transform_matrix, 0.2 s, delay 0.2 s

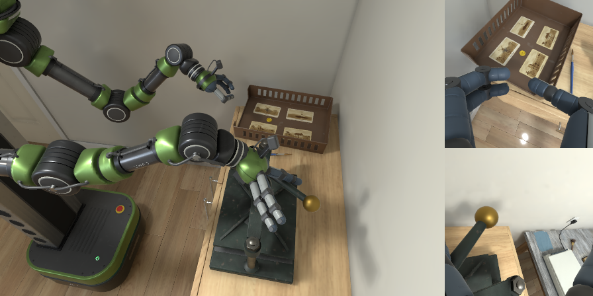R 974 -173 316, 81 -48 -34, -24 -80 55, 126, tips 0 -105 125, 12 102 129, -12 102 129. L 756 342 151, 73 23 -64, 31 -95 1, 23, tips 0 20 129, 12 -19 131, -12 -19 131. Camera 915 -476 848, -16 62 -77, 98 19 -5
right matrix: 0.533 -0.244 0.810 0.974 0.361 -0.800 -0.479 -0.173 0.765 0.547 -0.338 0.316; gripper: 0.126; thumb: 0.000 -0.105 0.125; index: 0.012 0.102 0.129; middle: -0.012 0.102 0.129
left matrix: 0.608 0.312 0.730 0.756 0.206 -0.950 0.235 0.342 0.767 0.008 -0.642 0.151; gripper: 0.023; thumb: 0.000 0.020 0.129; index: 0.012 -0.019 0.131; middle: -0.012 -0.019 0.131

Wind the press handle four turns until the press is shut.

right matrix: 0.536 -0.239 0.810 0.878 0.368 -0.797 -0.479 -0.224 0.760 0.555 -0.339 0.308; thumb: 0.000 -0.104 0.125
left matrix: 0.607 0.315 0.730 0.756 0.207 -0.949 0.237 0.341 0.767 0.007 -0.641 0.152; thumb: 0.000 0.021 0.129
